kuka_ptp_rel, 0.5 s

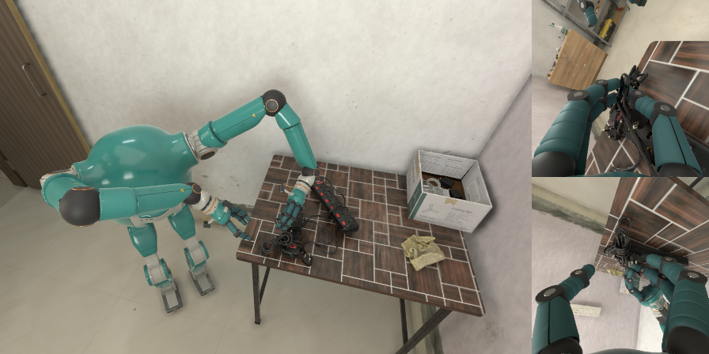R joints 148 22 -101 109 55 -43 -18, 413 247 150, 41 59 -70, -90 37 -21, 72, tips 0 -45 146, 12 44 147, -12 44 147. L joints -1 134 -29 102 -136 -64 -109, 439 377 111, 38 -80 -47, -69 9 -71, 1, tips 0 11 146, 12 -7 148, -12 -8 147. Torso joints 356. Camera 977 -9 972, -63 37 -68, 51 86 0

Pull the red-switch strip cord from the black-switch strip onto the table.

R: PTP_REL {A1 0.29, A2 0.06, A3 0.09, A4 0.01, A5 0.31, A6 -0.03, A7 -0.15}
R: GRIP(72.3)
L: PTP_REL {A1 9.62, A2 2.43, A3 -8.99, A4 -1.38, A5 2.37, A6 -6.52, A7 6.07}
L: GRIP(0.0)
SET_torso({t1 -1.5})
